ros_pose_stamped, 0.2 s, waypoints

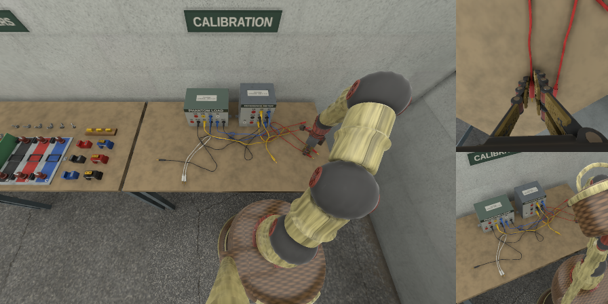R 473 -328 21, -6 -6 -100, 70 -72 0, 9. Base. Camera 42 181 926, 46 -4 -88, -10 -100 0
pose: {position: {x: 0.4727, y: -0.3276, z: 0.0209}, orientation: {x: 0.925, y: 0.377, z: -0.038, w: 0.017}}
gripper: {position: 0.0088}
base: {forward: 0.0000, left: 0.0000, turn_left: 0.000}

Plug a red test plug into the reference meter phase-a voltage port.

pose: {position: {x: 0.4762, y: -0.3199, z: 0.0485}, orientation: {x: 0.912, y: 0.407, z: -0.039, w: 0.017}}
gripper: {position: 0.0004}
